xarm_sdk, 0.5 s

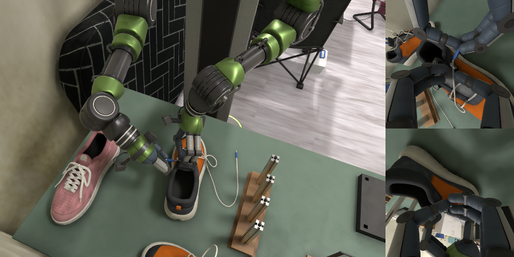R 485 -48 107, -21 45 -87, -68 -71 -21, 0, tips 0 -7 129, 12 6 129, -12 7 130. L 469 -3 110, 68 -2 -73, -61 -56 -56, 13, tips 0 15 129, 12 -14 131, -12 -14 131. Base. Camera 810 71 790, -55 -8 -83, -22 98 4
right.set_servo_cartesian([485.5, -48.4, 106.7, -166.5, 26.8, -37.5])
right.set_gripper_position(0)
right.move_thumb(0.0, -7.1, 128.8)
right.move_index(11.5, 5.9, 129.5)
right.move_middle(-11.5, 6.6, 130.3)
left.set_servo_cartesian([468.9, -3.4, 109.5, -142.6, -23.2, -64.5])
left.set_gripper_position(85)
left.move_thumb(0.0, 15.5, 129.4)
left.move_index(11.5, -14.1, 130.7)
left.move_middle(-11.5, -14.3, 130.6)
base.move(0.0, 0.0, 0.0)

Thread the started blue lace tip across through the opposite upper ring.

right.set_servo_cartesian([491.7, -56.0, 108.4, -166.5, 26.8, -37.5])
right.move_thumb(0.0, -6.2, 128.3)
right.move_index(11.5, 6.2, 129.3)
right.move_middle(-11.5, 4.4, 129.1)
left.set_servo_cartesian([468.7, -3.2, 107.3, -142.4, -23.1, -64.5])
left.set_gripper_position(111)
left.move_thumb(0.0, 19.2, 131.0)
left.move_index(11.5, -14.5, 130.7)
left.move_middle(-11.5, -13.7, 130.7)
base.move(-0.1, 0.2, 0.0)
